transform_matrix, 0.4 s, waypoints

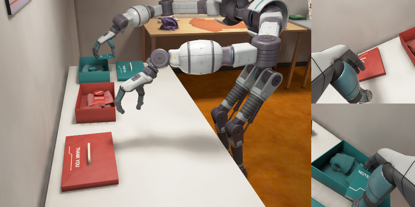R 883 -396 140, 1 -1 -100, 100 -8 1, 96, tips 21 1 154, 29 116 155, 6 118 155. L 927 437 172, 8 1 -100, -99 -12 -9, 62, tips 21 -17 153, 30 -99 155, 6 -99 155. Base. Camera 1205 1530 789, -30 -83 -47, -94 33 2
right matrix: 0.082 0.997 0.010 0.883 0.997 -0.082 -0.006 -0.396 -0.005 0.010 -1.000 0.140; gripper: 0.096; thumb: 0.021 0.001 0.154; index: 0.029 0.116 0.155; middle: 0.006 0.118 0.155
left matrix: 0.125 -0.989 0.084 0.927 -0.992 -0.125 0.014 0.437 -0.003 -0.085 -0.996 0.172; gripper: 0.062; thumb: 0.021 -0.017 0.153; index: 0.030 -0.099 0.155; middle: 0.006 -0.099 0.155
base: 0.000 0.000 0.000

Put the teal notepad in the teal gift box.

right matrix: 0.147 0.989 0.015 0.922 0.989 -0.147 -0.018 -0.456 -0.016 0.017 -1.000 0.133; gripper: 0.081; thumb: 0.023 0.013 0.155; index: 0.029 0.106 0.156; middle: 0.006 0.116 0.155
left matrix: 0.125 -0.988 0.085 0.928 -0.992 -0.125 0.013 0.437 -0.003 -0.086 -0.996 0.173; thumb: 0.022 -0.017 0.153
